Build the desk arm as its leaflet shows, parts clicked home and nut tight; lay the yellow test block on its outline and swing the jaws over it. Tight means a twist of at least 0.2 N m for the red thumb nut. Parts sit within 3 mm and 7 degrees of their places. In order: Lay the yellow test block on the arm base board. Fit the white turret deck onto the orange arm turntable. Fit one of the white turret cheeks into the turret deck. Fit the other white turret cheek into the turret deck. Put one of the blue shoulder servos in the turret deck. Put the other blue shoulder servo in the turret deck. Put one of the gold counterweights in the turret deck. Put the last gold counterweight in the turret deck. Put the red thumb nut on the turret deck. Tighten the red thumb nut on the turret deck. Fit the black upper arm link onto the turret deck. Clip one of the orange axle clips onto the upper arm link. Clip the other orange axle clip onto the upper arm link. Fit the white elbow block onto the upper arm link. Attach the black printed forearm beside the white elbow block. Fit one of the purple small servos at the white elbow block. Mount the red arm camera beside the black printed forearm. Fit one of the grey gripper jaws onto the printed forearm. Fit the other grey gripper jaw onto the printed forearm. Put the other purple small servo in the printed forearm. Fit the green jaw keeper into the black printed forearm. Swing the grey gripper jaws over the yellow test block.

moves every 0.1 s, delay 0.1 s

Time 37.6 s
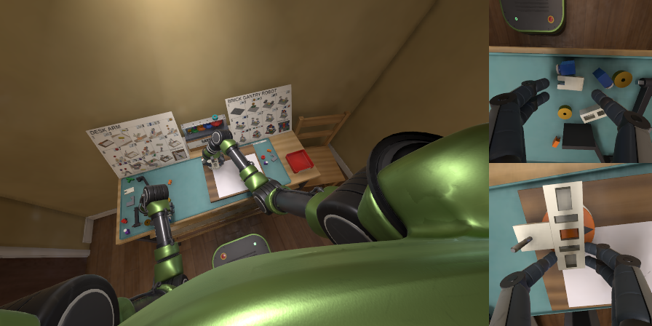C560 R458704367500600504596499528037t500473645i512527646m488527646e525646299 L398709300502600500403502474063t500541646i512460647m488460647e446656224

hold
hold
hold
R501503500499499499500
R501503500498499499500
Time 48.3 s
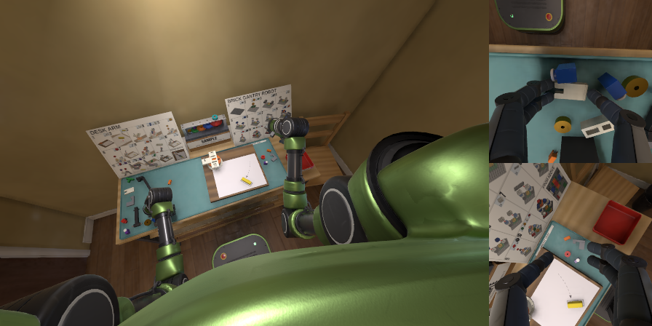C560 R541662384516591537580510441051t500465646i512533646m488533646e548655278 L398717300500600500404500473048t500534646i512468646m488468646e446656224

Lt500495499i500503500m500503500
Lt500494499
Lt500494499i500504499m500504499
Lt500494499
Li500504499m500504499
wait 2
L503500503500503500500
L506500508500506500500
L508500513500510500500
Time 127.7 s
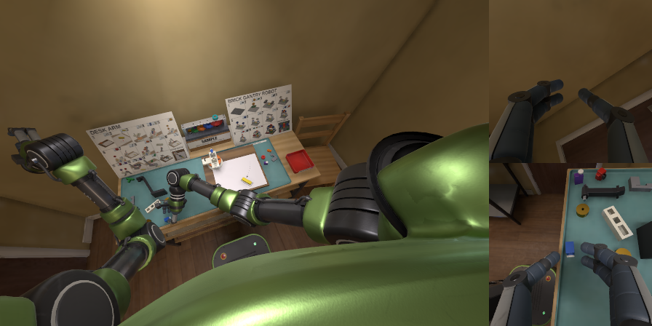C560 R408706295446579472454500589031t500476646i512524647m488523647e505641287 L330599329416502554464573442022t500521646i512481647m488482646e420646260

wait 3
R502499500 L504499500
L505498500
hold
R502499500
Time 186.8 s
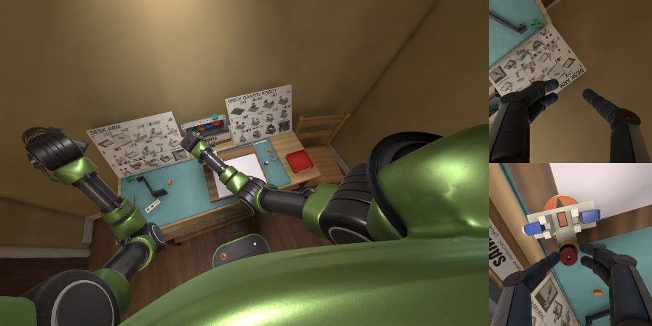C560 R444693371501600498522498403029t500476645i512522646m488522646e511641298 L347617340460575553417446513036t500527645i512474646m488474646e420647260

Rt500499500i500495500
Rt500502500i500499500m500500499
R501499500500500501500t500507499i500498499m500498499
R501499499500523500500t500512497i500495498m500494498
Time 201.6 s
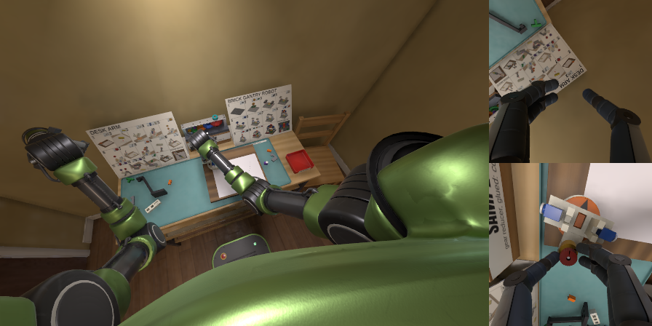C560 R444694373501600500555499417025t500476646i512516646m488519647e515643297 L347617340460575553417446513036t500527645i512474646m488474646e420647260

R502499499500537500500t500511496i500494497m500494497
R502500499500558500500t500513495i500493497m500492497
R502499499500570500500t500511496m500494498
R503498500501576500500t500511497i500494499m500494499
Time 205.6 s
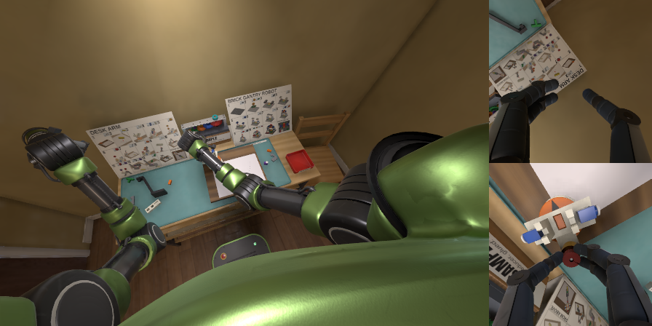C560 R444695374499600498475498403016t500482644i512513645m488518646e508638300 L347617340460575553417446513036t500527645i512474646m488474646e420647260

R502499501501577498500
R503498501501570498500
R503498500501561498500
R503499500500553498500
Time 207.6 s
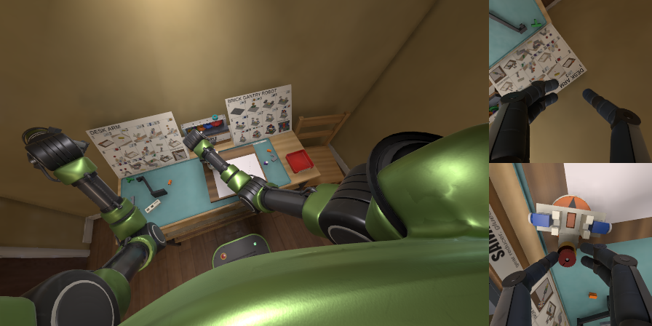C560 R444694373501600498541498409031t500474646i512522646m488522647e513642298 L346617340460575553417446513036t500527645i512474646m488474646e420647260

R501499501502481501500t500501500i500496500m500495500
R501499500501494501500t500501500i500501500m500499500
R502499499500514500500t500505498i500498499m500498499
R502500499500537500500t500510497i500494498m500494498
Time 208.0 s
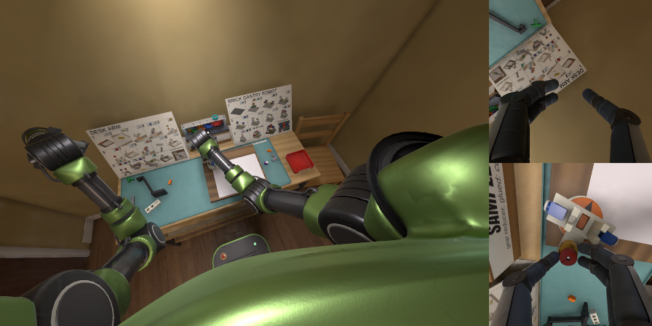C560 R444694374500600500553500415026t500476645i512519646m488518646e515642298 L347617340460575553417446513036t500527645i512474646m488474646e420647260

R502500499500558500500t500514496i500491498m500491497
R502500499500570500500i500493498
R503499500501575499500i500495499m500493498
R503499500501577499500t500511497i500495499m500491498
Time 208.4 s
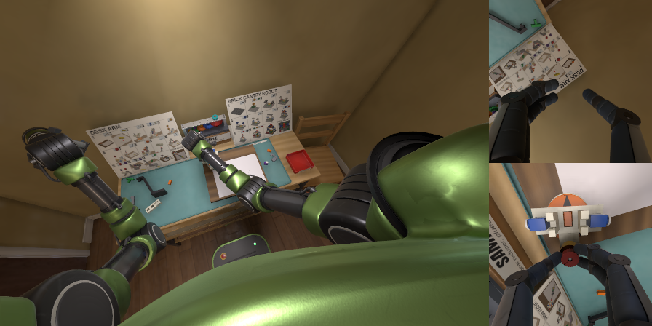C560 R444695374500600498502498400017t500480644i512513645m488515645e511640299 L347617340460575553417446513036t500527645i512474646m488474646e421647260

R503499500502578498500t500510497m500491497
R503499500501578498500m500490497
R504498500501572498500i500494498m500489496
R504498500501562498500
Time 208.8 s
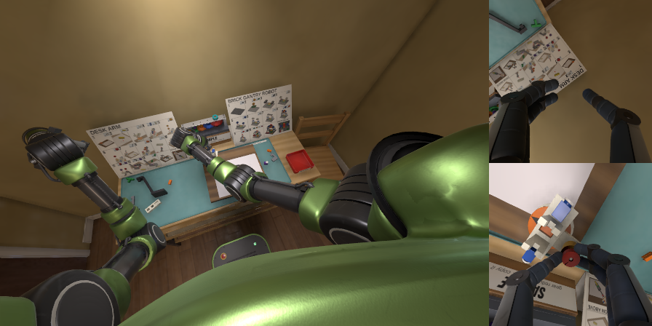C560 R444695374499600499421498438016t500482644i512514645m488516646e497626308 L347617340460575553417446513036t500527645i512474646m488474646e421647260

R504499500501553498500
R504499500500544498500
R505499499500531499500
hold
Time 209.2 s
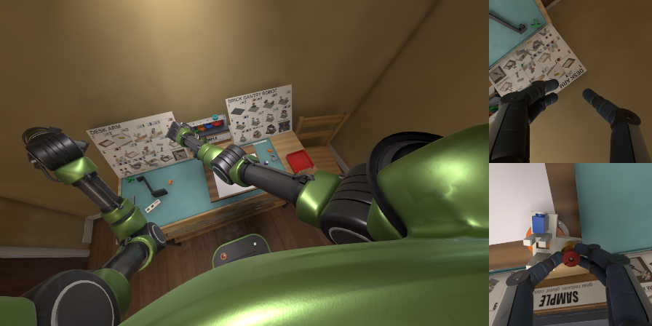C560 R444695374500600500402500481016t500482644i512514645m488516646e491614315 L347617340460575553417446513036t500527645i512474646m488474646e421647260

hold
hold
hold
hold
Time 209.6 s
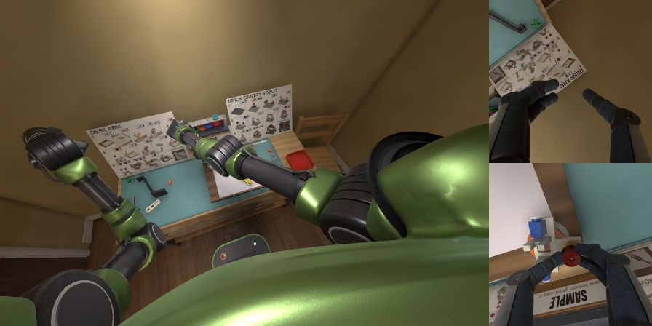C560 R445695374500600500400500491016t500482644i512514645m488517646e488607319 L347617340460575553417446513036t500527645i512474646m488474646e421647260

R504499499t500505498i500495498m500490497e494482507
R505498500t500501499i500498499m500497499e489469512
Rt500499500i500501500m500501500e490469511
Rt500498500i500502500m500502500
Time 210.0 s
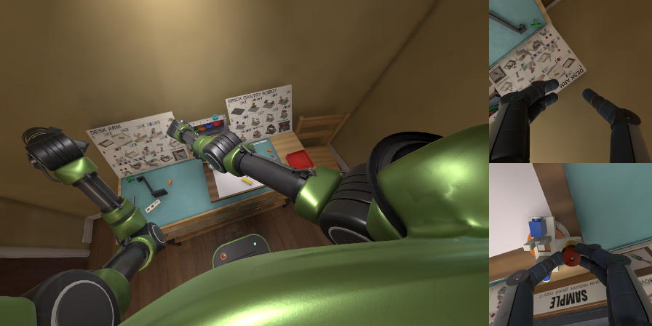C560 R445695374501600500400501491018t500482644i512515645m488518646e486603320 L347617340460575553417446513036t500527645i512474646m488474646e421647260

R504499499500500501500t500496500i500502500m500503500
Rt500497501
R503499499500500501500t500499500
hold
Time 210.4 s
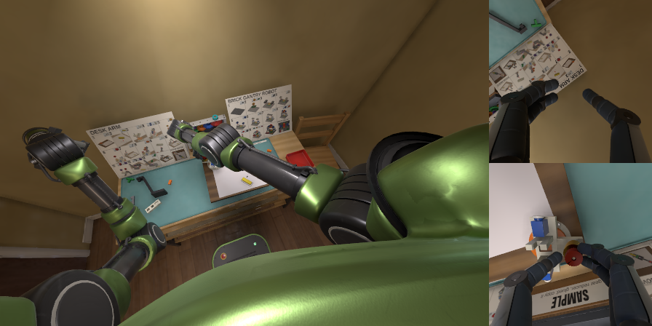C560 R445695374500600500400500491025t500479644i512519646m488522647e485598322 L347617340460575553417446513036t500527645i512474646m488474646e421647260

R502499499500499500500t500501500m500499500
R501499500500495500500e512531490
R502499499500490500500i500498499e517548483
R502498498500486501500
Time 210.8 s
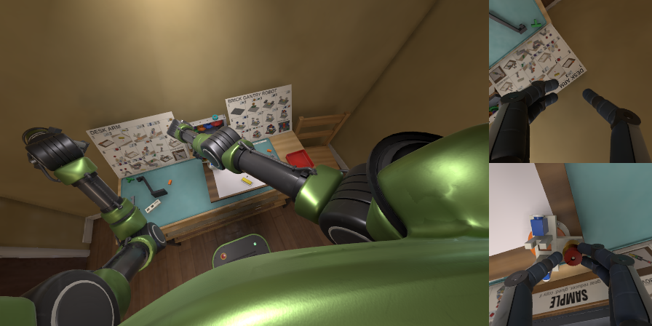C560 R445695375500600499401500487024t500480644i512519646m488521647e487605320 L347617340460575553417446513036t500527645i512474646m488474646e421647260

R503498498500484501500
R502498498501483501500
R502498499501484500500
R501499499501488500500
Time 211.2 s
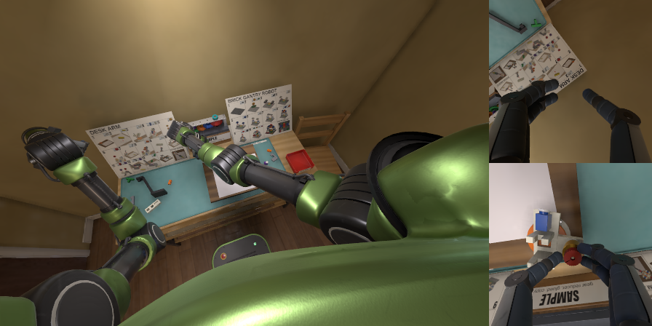C560 R445694374500600500404500473023t500480644i512518645m488521647e491615315 L347617340460575553417446513036t500527645i512474646m488474646e420646260

R501498499500491500500
R500497499500477500500i500499500
R501494499500456501500i500500501
R501495499500437501500
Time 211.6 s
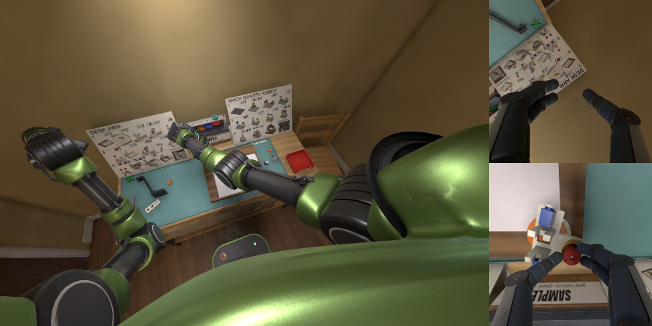C560 R444694375500600500410500457023t500480644i512518645m488521647e493619313 L347617340460575553417446513036t500527645i512474646m488474646e421646260

R502495499501426500500t500499500i500502500m500501500
R502497499502421500500
R502498499502419500500
R502499500502419500500
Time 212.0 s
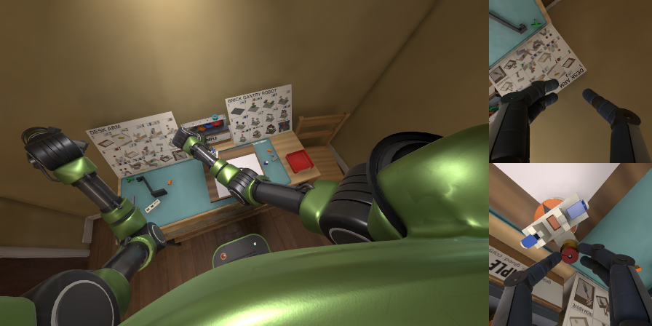C560 R444693374500600498476498403026t500478645i512519645m488522647e505636302 L347617340460575553417446513036t500527645i512474646m488474646e420646260

R501500500502421501500t500498501i500501501m500498500
R501500501502438501500i500497501m500495500
Ri500497501
Rt500501500i500501500m500499500
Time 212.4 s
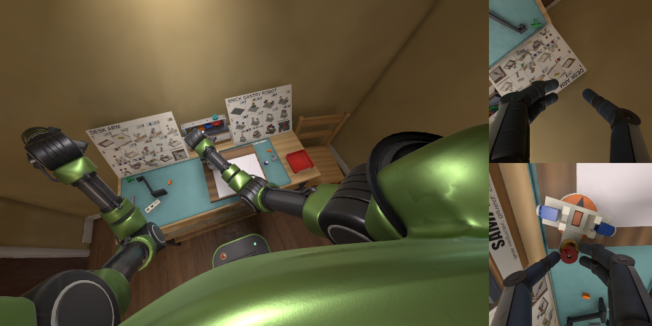C560 R444693375501600499545499411026t500476646i512518646m488519647e513642299 L346617340460575553417446513036t500527645i512474646m488474646e420646260

R502499500501496501500t500506499i500498499m500497499
R502499499500516501500t500505500i500498500m500498500
R502500499500541500500t500505500
R502500499500561500500t500502499i500499500m500499500
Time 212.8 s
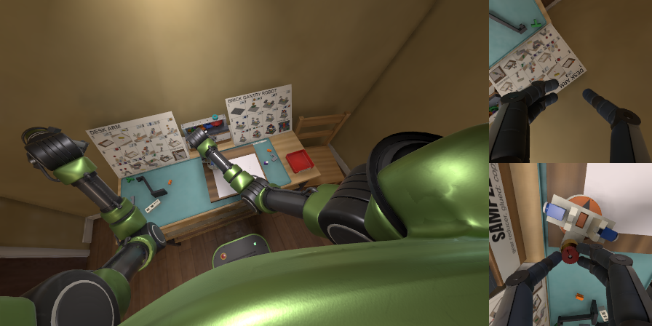C560 R444693375500600499536499407021t500479646i512517646m488517647e513641299 L347617340460575553417446513036t500527645i512474646m488474646e420646260

R502500499500574500500t500507497i500496498m500495498
R503499500501579500500t500512495i500493497m500492497
R503499500501581499500m500492497
R503498500501581498500t500512496i500493498m500491497
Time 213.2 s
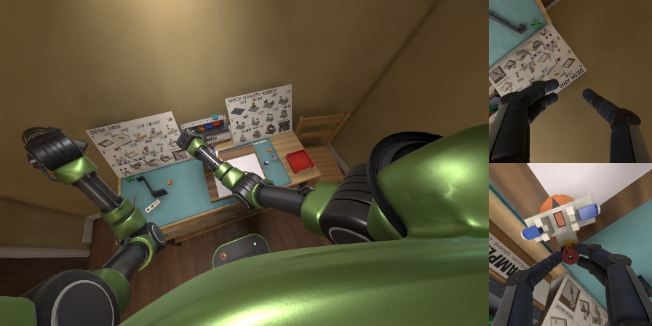C560 R444694374498600498469498405018t500481644i512515645m488516646e507637301 L347617340460575553417446513036t500527645i512474646m488474646e420646260

R503498499501580498500t500510497i500494498m500492497
R503497499501564498500t500504499i500497499m500496499
R503497499501541498500t500499500i500501500m500501500
R503497500500503499500t500498500i500502500m500502500
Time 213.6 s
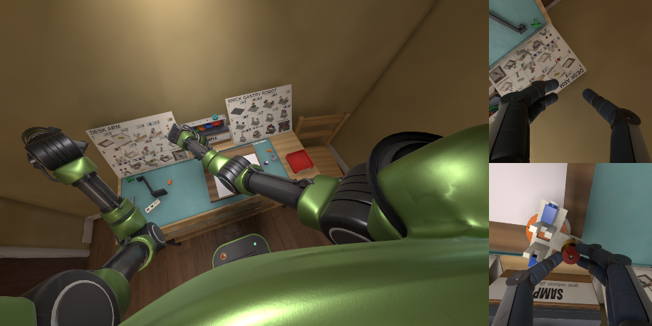C560 R444694374499600500411499455018t500481644i512516645m488516646e495623310 L347617340460575553417446513036t500527645i512474646m488474646e420647260

R502497500500467500500t500497500i500503500m500503500
R502497499500440500500t500497500
R502497499500426500500t500499500
R503497499501421500500i500502500m500503500
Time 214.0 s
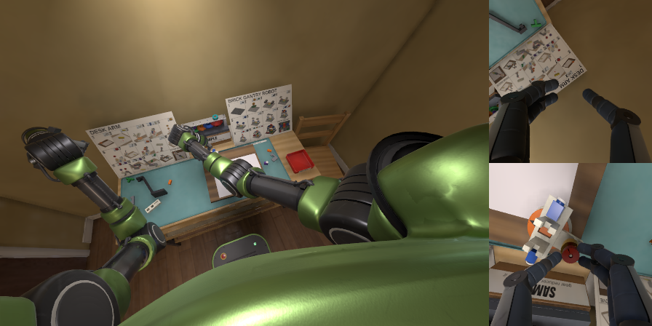C560 R444693374499600499436498423025t500478645i512519646m488519646e500630306 L347617340460575553417446513036t500527645i512474646m488474646e421646260

R502498500502419500500t500499500i500503500m500503500
R502499500502419500500t500499501i500503501m500503501
R501500500502420501500i500501501m500500501
R501500501502436502500t500503501i500497501m500496500
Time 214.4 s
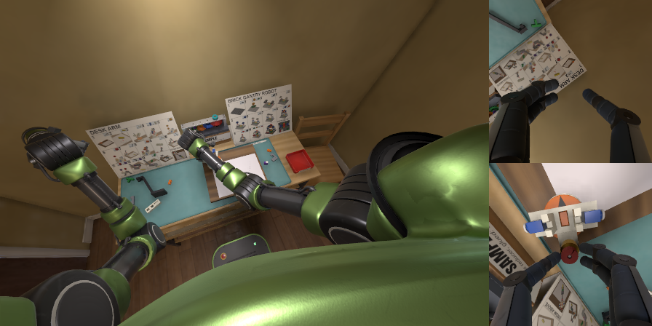C560 R444693374501600498506498400028t500477645i512522646m488522647e508638300 L347617340460575553417446513036t500527645i512474646m488474646e420646260

R501500501502460502500t500504500i500496500m500494499
R501499501t500502500i500495500m500495500
R501499500501494501500t500503499i500499499m500498499
R501499499500514501500t500507497i500496498m500496498
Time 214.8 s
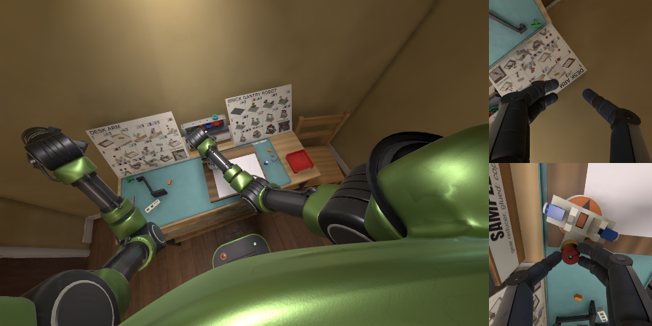C560 R444693375500600500549500413022t500479646i512518647m488517647e514642298 L346617340460575553417446513036t500527645i512474646m488474646e420646260

R502499499500538500500t500508497i500496498m500495498
R502499499500560500500t500503499i500499500m500498499
R502499499500573500500t500505499i500499500m500496499
R502499499501579500500t500506499i500498500m500495499
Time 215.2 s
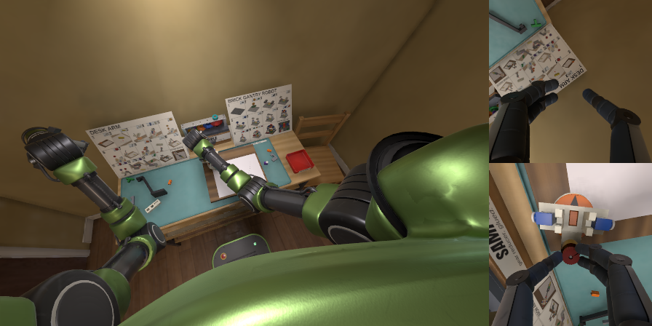C560 R444694374500600498513498401019t500480645i512516645m488517646e512640299 L347617340460575553417446513036t500527645i512474646m488474646e420646260

R502499500501581499500t500508497i500496499m500494498
R502498500501581499500t500509497i500496499m500493498
R502498500501581498500t500510496i500495498
R503498499501566498500t500510496i500493497m500491497
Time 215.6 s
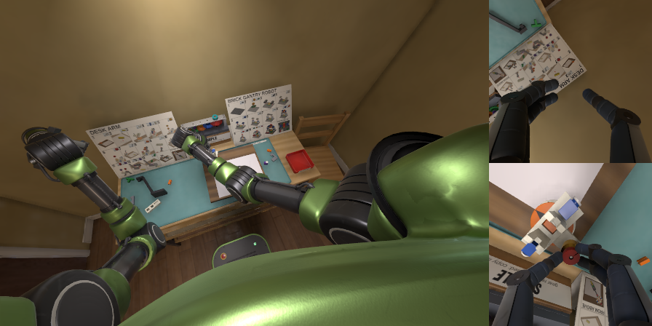C560 R444694374498600499427498432017t500482644i512515645m488516646e498628307 L347617340460575553417446513036t500527645i512474646m488474646e420647260

R503497500501543498500i500493498
R503497499500522498500t500510497
hold
Rt500507498i500495498m500493498
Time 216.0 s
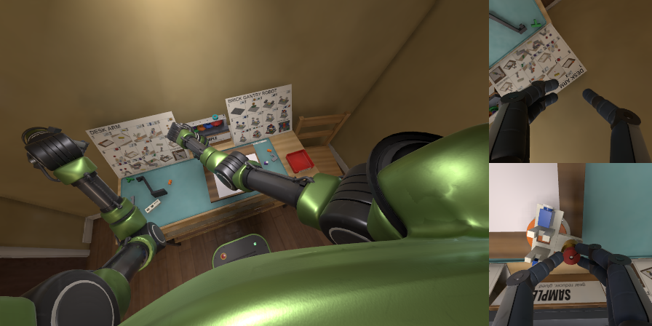C560 R444694374499600500407499463017t500482644i512515645m488516646e493620312 L347617340460575553417446513036t500527645i512474646m488474646e421646260

Rt500506498i500497498m500494498
hold
Rt500503499i500498499m500497499
Rt500499500i500499500m500499500
R502498499500486500500t500498500i500501500m500501500
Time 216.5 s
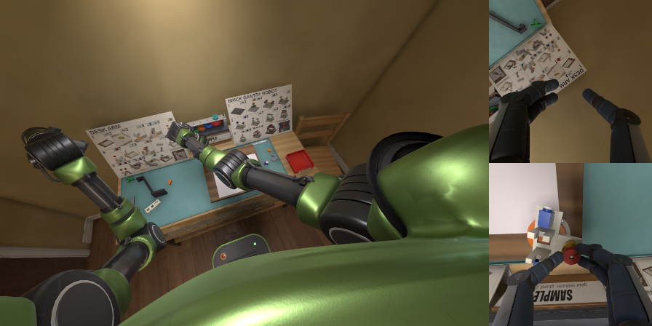C560 R444694374500600500407500464018t500482645i512516645m488517646e492618313 L347617340460575553417446513036t500527645i512474646m488474646e421646260

R501497499500462501500t500497500i500502500m500502500
R501498499500440501500t500497500i500503500m500503500
R502498499501427501500
R502498499502421500500
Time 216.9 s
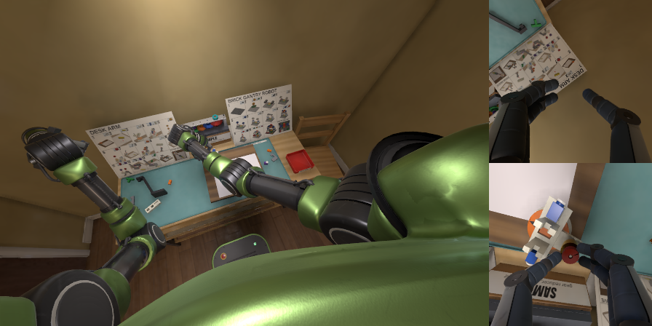C560 R444693374499600498435498424025t500478645i512519646m488520647e499629306 L347617340460575553417446513036t500527645i512474646m488474646e421646260

R503498499502419500500
R502499500502419500500
R501500500502420501500
R501500501503434501500t500499501i500497501m500496500
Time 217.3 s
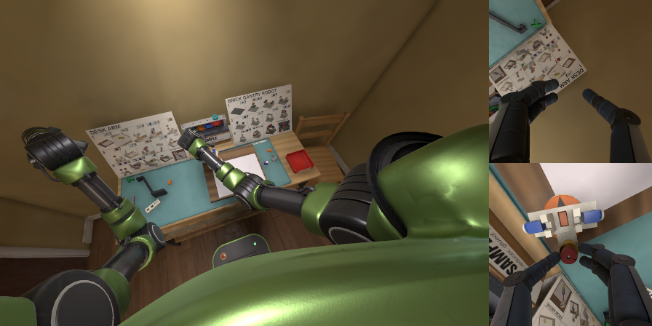C560 R444693374501600498515498401027t500477645i512519646m488521647e510640300 L347617340460575553417446513036t500527645i512474646m488474646e420646260

R501499501503457501500
R501499501502479501500i500501501m500499500
R501499500501493501500t500505499i500498499m500497499
R501499499500512501500t500504500i500499500m500499500
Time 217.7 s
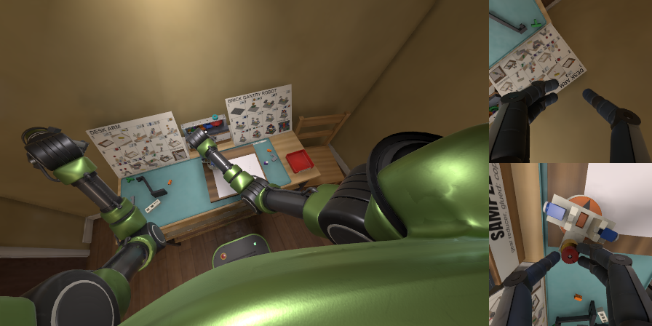C560 R443693375500600500549500413024t500477646i512518646m488518646e514642298 L346617340460575553417446513036t500527645i512474646m488474646e420646260

R502500499499536500500t500505500
R502500499499558500500t500502499i500499500m500499500
R502500499500572500500t500507497i500496498m500495498
R503499500501578500500t500512495i500492497m500492497
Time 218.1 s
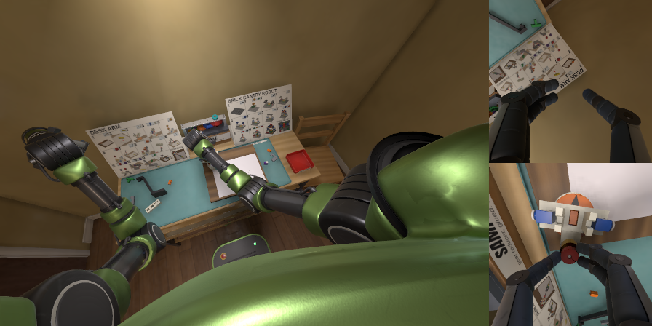C560 R444694374500600498515498401021t500479646i512517646m488516646e512641299 L346617340460575553417446513036t500527645i512474646m488474646e420646260

R503498500501581499500i500492497m500492497
R503498500501581499500t500511496m500492497
R503498499501581498500
R503497499501568498500t500505499i500497499m500496499
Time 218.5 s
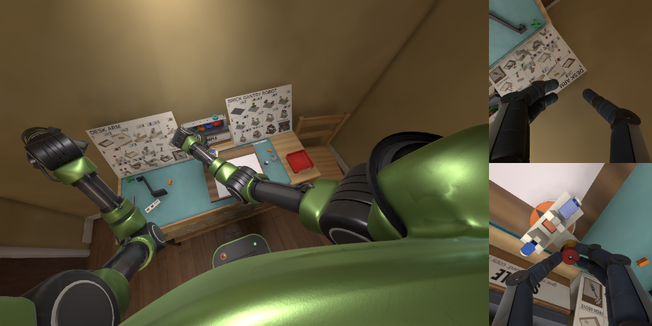C560 R444694374498600499428498431017t500481644i512515645m488515645e498628307 L347617340460575553417446513036t500527645i512474646m488474646e421647260

R504497499501546498500t500499500i500500501m500500501
R503496500501511499500t500498500i500502500m500502500
R503496500500474499500t500497500i500502500m500502500
R502497500500445500500t500497500i500502499m500502499
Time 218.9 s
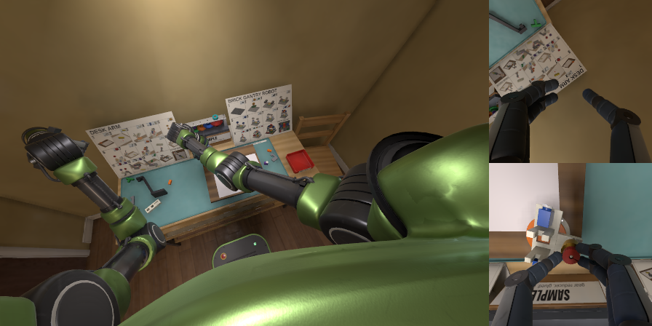C560 R444694374499600500411499454022t500479644i512517646m488518646e495622311 L347617340460575553417446513036t500527645i512474646m488474646e421647260

R502497499500428500500t500499500
R502498499501421500500t500501500
R502498499502419500500t500501500i500503500m500503500
R502499500502419501500t500499501i500504501m500504501
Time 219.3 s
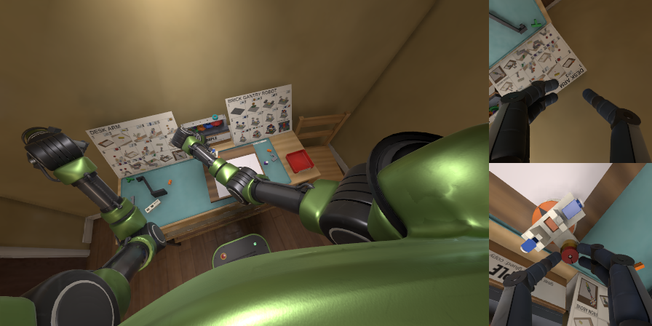C560 R444693374500600498459498409023t500478644i512518645m488519646e502632304 L347617340460575553417446513036t500527645i512474646m488474646e420647260

R501500500502420501500
R501500501503432501500t500498501i500498501m500497501
R501499501503455502500
Ri500496500m500495500
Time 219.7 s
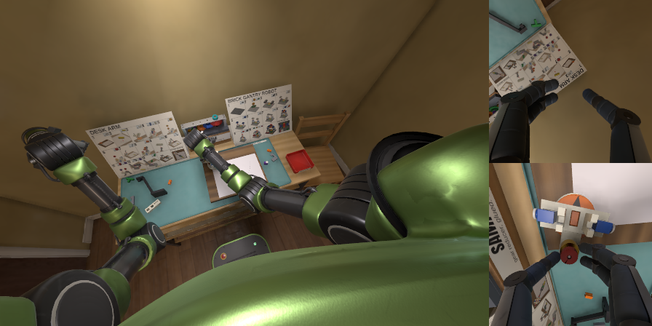C560 R444694374501600499538499407027t500476646i512520646m488520647e512641299 L346617340460575553417446513036t500527645i512474646m488474646e420646260

Rt500503499i500499500m500499499
R501499500500509501500t500508498i500497499m500496499
R502500499499533500500t500505500i500498500m500499500
R502500499499556500500t500504501
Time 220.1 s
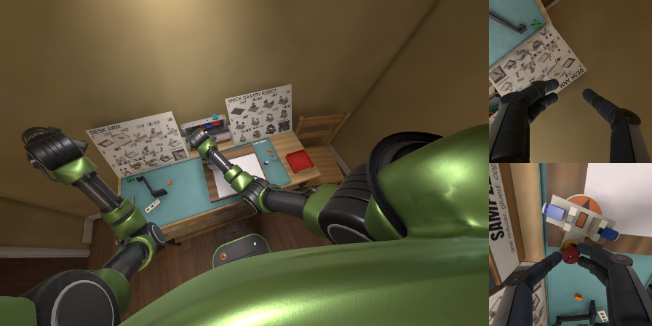C560 R444694374500600500540500408020t500480645i512517646m488517646e514642298 L346617340460575553417446513036t500527645i512474646m488474646e420646260

R502500499500571500500t500502499i500499500m500498499
R502499500501578499500t500508497i500495499m500494498
R502498500501580499500t500512495i500492497m500491497
R502497500501581499500
